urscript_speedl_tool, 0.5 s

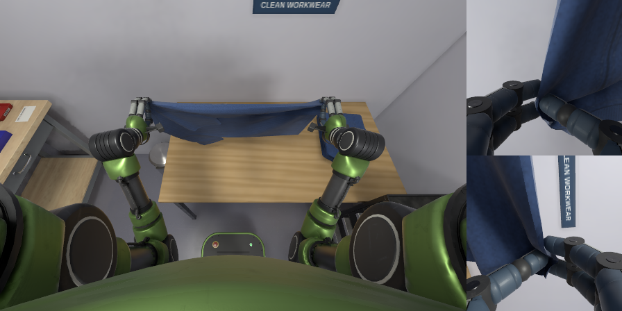R 317 478 459, 0 7 100, 0 -100 7, 0, tips 0 -5 141, 12 7 144, -12 8 145. L -299 479 456, 0 7 100, 0 100 -7, 0, tips 0 4 140, 12 -9 146, -12 -9 145. Base. Head 0 62. Camera 1003, 0 88 47, 100 0 0

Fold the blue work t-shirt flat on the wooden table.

speedl(in_tool([0.000, -0.006, 0.017, 0.00, 0.00, 0.00]), a=5) # right
rq_move(255) # right
set_thumb([0.000, 0.000, 0.000]) # right
set_index([0.000, 0.000, 0.000]) # right
set_middle([0.000, 0.000, 0.000]) # right
speedl(in_tool([-0.001, 0.006, 0.017, 0.00, 0.00, 0.00]), a=5) # left
rq_move(255) # left
set_thumb([0.000, 0.000, 0.000]) # left
set_index([0.000, 0.000, 0.000]) # left
set_middle([0.000, 0.000, 0.000]) # left
set_base([-0.035, 0.000, 0.000])
set_head([0.00, 0.00])
